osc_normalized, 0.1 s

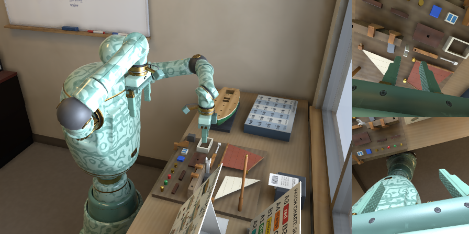R 303 -200 1278, 0 0 -100, 0 -100 0, 110. L 484 25 1042, 0 0 -100, -11 99 0, 38. Base. Camera 746 -1088 1800, -29 82 -50, 94 33 -1

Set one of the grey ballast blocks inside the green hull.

[0.000, 0.000, 0.000, 0.000, 0.000, 0.000, -1.00, 0.051, -0.070, -0.099, -0.005, 0.008, 0.011, 0.31, 0.000, 0.000, 0.000]
